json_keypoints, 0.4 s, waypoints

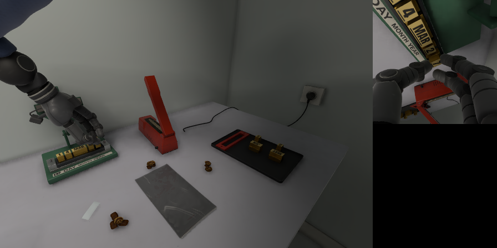R 907 111 85, 14 -45 -88, 95 -19 25, 6, tips 0 -16 176, 15 18 178, -15 7 174. Base. Camera 329 82 370, 79 -43 -44, -48 -87 0
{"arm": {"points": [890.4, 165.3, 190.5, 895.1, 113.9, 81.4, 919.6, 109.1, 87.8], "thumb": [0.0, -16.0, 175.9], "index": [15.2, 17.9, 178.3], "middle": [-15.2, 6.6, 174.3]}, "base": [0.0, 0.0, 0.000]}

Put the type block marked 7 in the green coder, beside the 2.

{"arm": {"points": [891.0, 165.7, 184.9, 897.5, 114.6, 76.0, 916.5, 110.7, 80.9], "thumb": [0.0, -6.6, 172.4], "index": [15.2, 1.3, 171.5], "middle": [-15.2, 6.5, 174.4]}}
